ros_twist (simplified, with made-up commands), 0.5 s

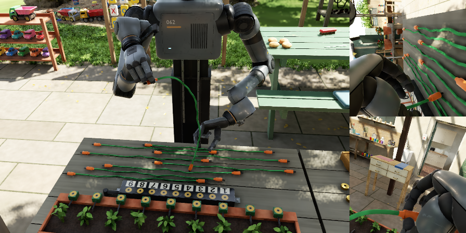R 547 -80 457, 29 43 -86, 94 3 33, 1, tips 17 33 107, 25 56 108, 6 45 64, -14 43 56. L 405 83 102, 71 -30 -63, 33 94 -8, 30, tips 17 -23 124, 26 -70 125, 6 -70 124, -13 -40 67. Base. Camera 1343 85 879, -82 -10 -56, -10 99 -4

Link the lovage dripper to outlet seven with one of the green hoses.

right_twist: {linear: {x: 0.000, y: 0.000, z: 0.000}, angular: {x: 0.00, y: 0.00, z: 0.00}}
right_gripper: {position: 0.000}
right_thumb: {thumb_x: 0.000, thumb_y: 0.000, thumb_z: 0.000}
right_index: {index_x: 0.000, index_y: 0.000, index_z: 0.000}
right_middle: {middle_x: 0.000, middle_y: 0.000, middle_z: 0.000}
right_ring: {ring_x: 0.000, ring_y: 0.000, ring_z: 0.000}
left_twist: {linear: {x: 0.044, y: -0.070, z: -0.092}, angular: {x: -0.33, y: 0.09, z: -0.01}}
left_gripper: {position: 0.030}
left_thumb: {thumb_x: 0.000, thumb_y: 0.000, thumb_z: 0.000}
left_index: {index_x: 0.000, index_y: 0.000, index_z: 0.000}
left_middle: {middle_x: 0.000, middle_y: 0.000, middle_z: 0.000}
left_ring: {ring_x: 0.000, ring_y: 0.000, ring_z: 0.000}
cmd_vel: {linear: {x: 0.000, y: 0.000}, angular: {z: 0.000}}
